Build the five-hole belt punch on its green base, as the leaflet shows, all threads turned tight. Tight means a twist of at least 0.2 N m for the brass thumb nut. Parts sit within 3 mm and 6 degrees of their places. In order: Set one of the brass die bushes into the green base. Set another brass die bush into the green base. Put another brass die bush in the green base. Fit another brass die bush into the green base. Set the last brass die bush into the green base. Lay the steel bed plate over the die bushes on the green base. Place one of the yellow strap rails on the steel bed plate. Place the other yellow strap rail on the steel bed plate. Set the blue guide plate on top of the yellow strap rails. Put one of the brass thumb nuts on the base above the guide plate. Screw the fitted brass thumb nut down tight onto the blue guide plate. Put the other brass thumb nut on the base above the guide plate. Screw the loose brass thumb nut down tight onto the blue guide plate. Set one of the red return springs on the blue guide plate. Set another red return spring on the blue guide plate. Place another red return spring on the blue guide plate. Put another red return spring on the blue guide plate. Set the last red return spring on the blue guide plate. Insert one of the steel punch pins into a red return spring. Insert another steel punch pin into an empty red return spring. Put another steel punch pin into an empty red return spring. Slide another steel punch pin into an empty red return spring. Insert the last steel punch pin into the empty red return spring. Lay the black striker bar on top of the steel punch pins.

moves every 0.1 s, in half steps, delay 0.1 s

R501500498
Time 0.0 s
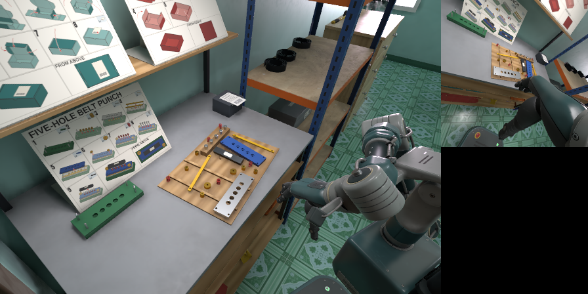C541 R550632342500600500452500587096t515488623i521606624m504606625r487607622l472604602e611601385

R501496498
R501490498e500490500
R501480498e500478500
R501470498e499468502
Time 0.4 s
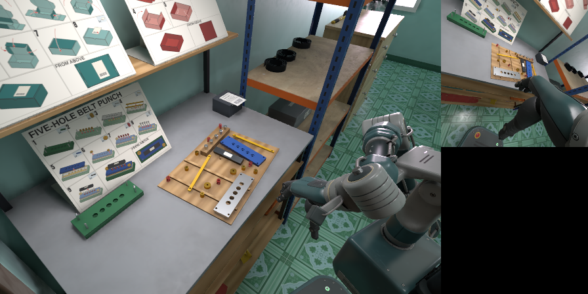C541 R550631342501600500451500587096t515488623i521606624m504606625r487607622l472604602e611601384

R503460499e500460500
R503452499e501456498
R501446498e502456497
R502452497e499458497
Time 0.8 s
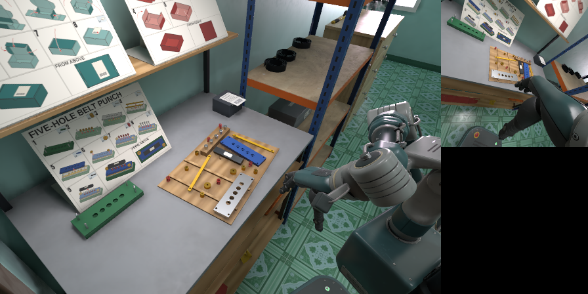C541 R550622343501600500452500587096t515488623i521606624m504606625r487607622l472604602e611593384

R502458497e500458500
R501460498e500458500
R501458498e500458500
R501456498e501458498
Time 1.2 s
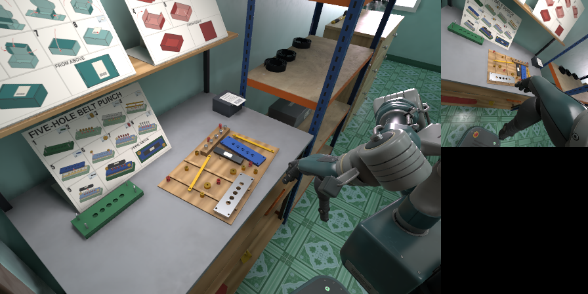C541 R550612342501600500452500587096t515488623i521606624m504606625r487607622l472604602e611584384

R501458498e500458500
R501460498e499458502
R501458498e499458502
R501456498e500458500
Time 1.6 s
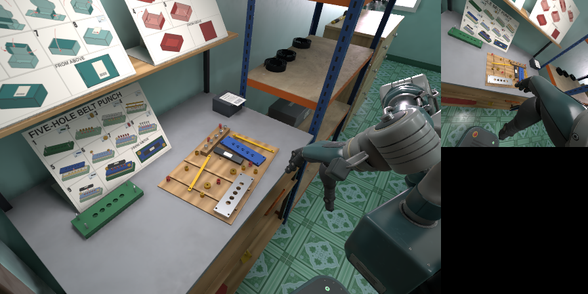C541 R550603342501600500452500587096t515488623i521606624m504606625r487607622l472604602e611575384

R501458498e500458500
R501458498e500458500
R501458498e500458500
R501458498e500458500
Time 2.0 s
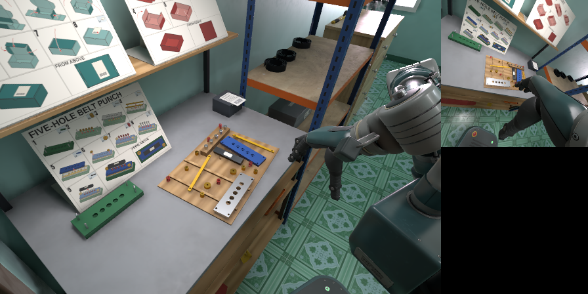C541 R550594342501600500451500587096t515488623i521606624m504606625r487607622l472604602e611566384

R502460497e500458500
R502458497e500458500
R501458498e500458500
R503458499e502458501
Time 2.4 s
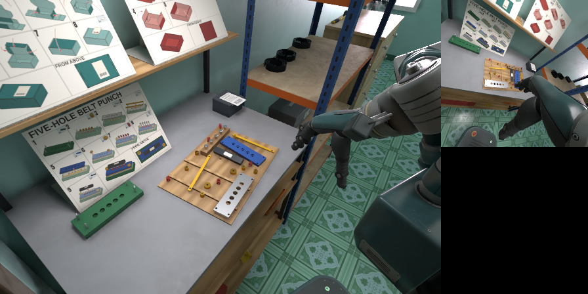C541 R550585342501600500451500587096t515488623i521606624m504606625r487607622l472604602e611557384

R503460499e502458501
R501462498e499458502
R501468498e498460503
R501478498e498470503
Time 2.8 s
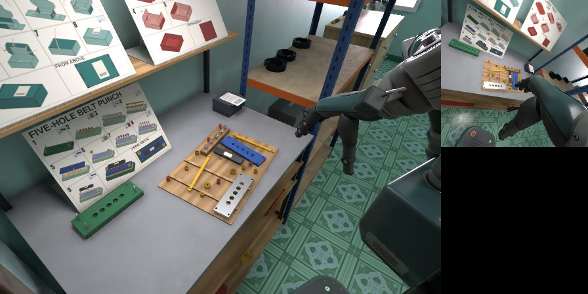C541 R550577343500600500452500587096t515488623i521606624m504606625r487607622l472604602e611548384

R501488498e499484502
hold
hold
hold
R504496498
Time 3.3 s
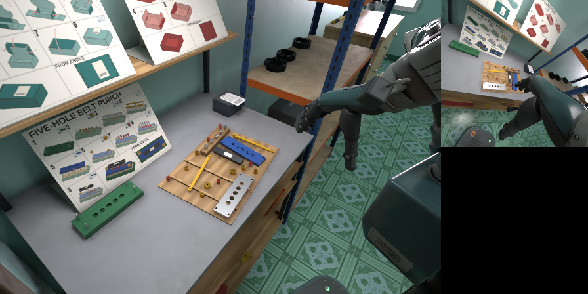C541 R550575343501600500452500587096t515488623i521606624m504606625r487607622l472604602e611544385

R504488498e500490500
R502478497e500478500
R501468498e500468500
R501460498e500462500
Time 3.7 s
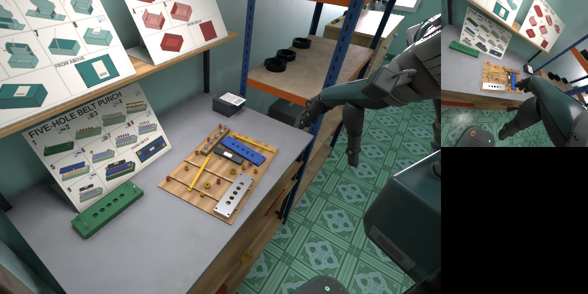C541 R550572342500600500452500587096t515488623i521606624m504606625r487607622l472604602e611542385

R501450498e501456498
R502446497e501454496
R502450497e502456497
R501458498e500458500
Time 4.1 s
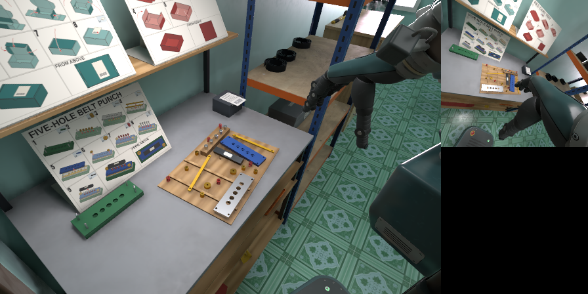C541 R550561342501600500452501587096t515488623i521606624m504606625r487607622l472604602e611533384

R501456498e500458500
R501458498e500458500
R502458497e500458500
R502460497e499458502
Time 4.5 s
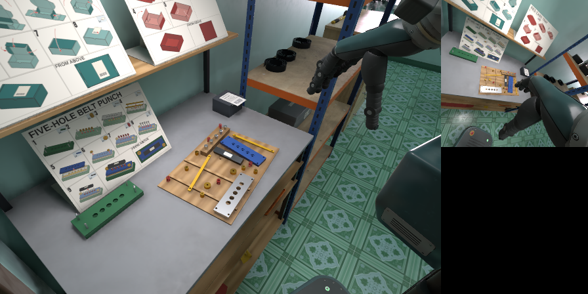C541 R550553342501600500451500587096t515488623i521606624m504606625r487607622l472604602e611524384

R501458498e500456500
R501456498e500456500
R503454499e500456500
R504458498e500458500
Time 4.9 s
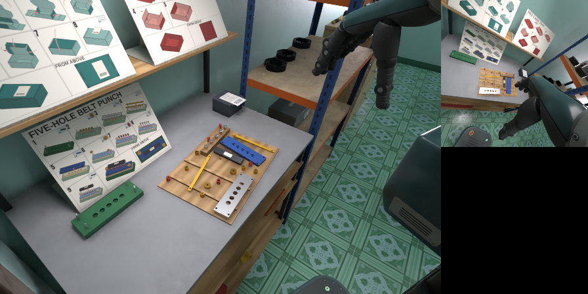C541 R550543342501600500452500587096t515488623i521606624m504606625r487607622l472604602e611515384

R501458498e500458500
R501456498e500458500
R502456497e500458500
R502460497e500458500
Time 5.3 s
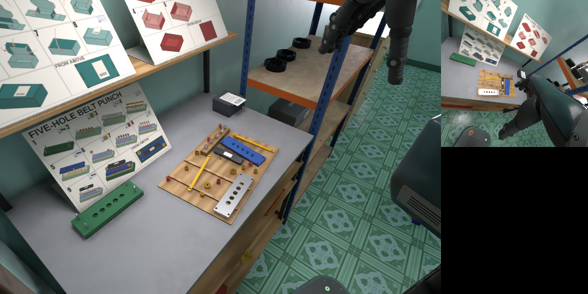C541 R550534343501600500451500587096t515488623i521606624m504606625r487607622l472604602e611506384

R501460498e500458500
R501460498e500458500
R502458497e500458500
R504458498e500458500
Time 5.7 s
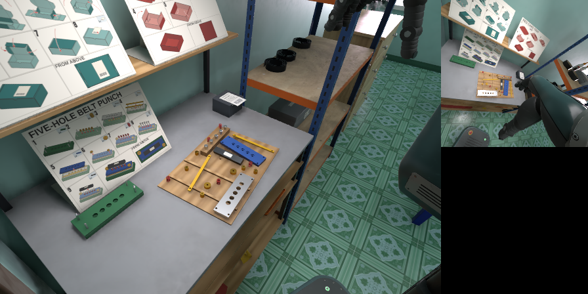C541 R550526343501600500452500587096t515488623i521606624m504606625r487607622l472604602e611497384

R504462498e499460502
R501468498e498462503
R501478498e498470503
hold
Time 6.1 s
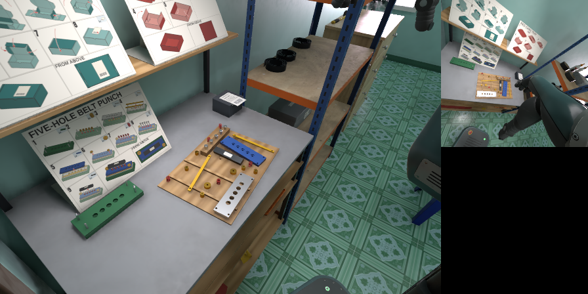C541 R550518342500600500452500587096t515488623i521606624m504606625r487607622l472604602e611489384

hold
hold
hold
hold
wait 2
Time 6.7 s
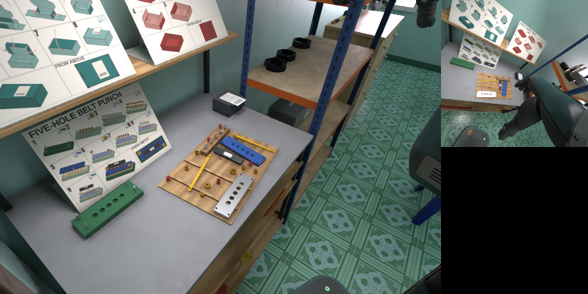C541 R550518343501600500452500587096t515488623i521606624m504606625r487607622l472604602e611487385

R503498499497498501500
R504498501494494498500
R506500502492492497500
R505500503492492497500e493512524
R505498503489492498500
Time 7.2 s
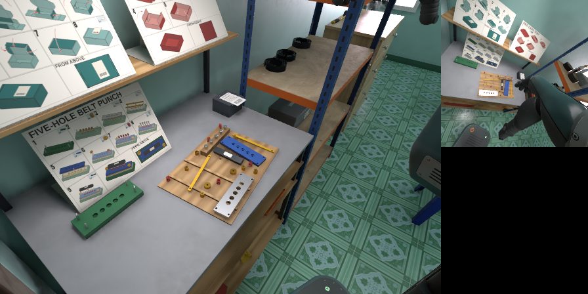C541 R551518343502600496449504586096t515488623i521606624m504606625r487607622l472604602e611488387

R507498505487490498500e491520535
R510498507485488497500e492524540
R510496510484486499500e492528543
R511496512481484499500e493530546
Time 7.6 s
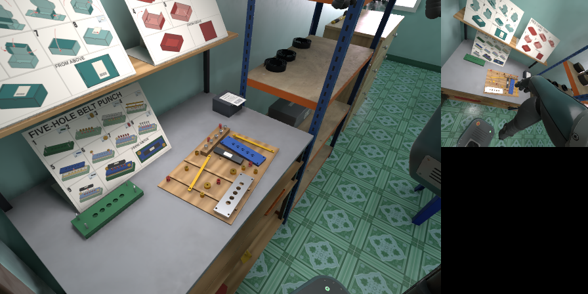C541 R552518344504599487443513581096t515488623i521606624m504606625r487607622l472604602e609492394

R510496514479484498500e493536549
R510496517478484500500e494540552
R513494521477482501500e493546556
R514494526476482503500e494552559
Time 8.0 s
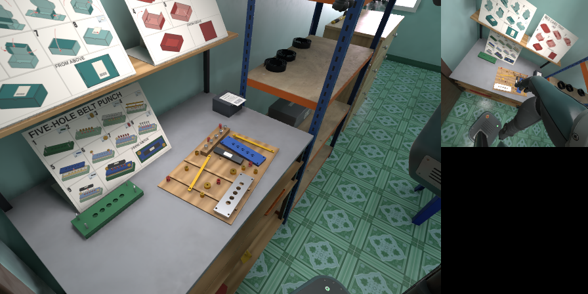C541 R554517347507596474434524571096t515488623i521606624m504606625r487607622l472604602e608499404

R513494531474482502500e495558557
R515496535473482504500e497566558
R516496537471482507500e499572558
R516498545470484509500e502580557
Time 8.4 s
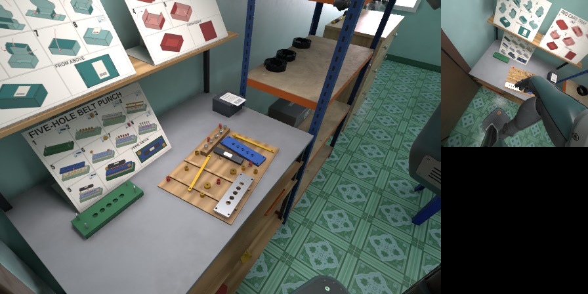C541 R556516353510590457425535556096t515488623i521606624m504606625r487607622l472604602e607511417

R517500550470484509500e504584554
R516504555469486510500e507590551
R517508560469488513500e511600548
R518514566468490515500e514608543
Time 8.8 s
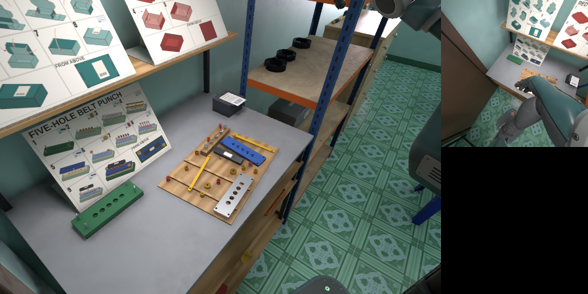C541 R560515363510579439417540538096t515488623i521606624m504606625r487607622l472604602e608528428

R520518570468492515500e518612537
R522524571470496516500e523616530
R523532573469500517500e529618522
R524540575470502519500e536620515
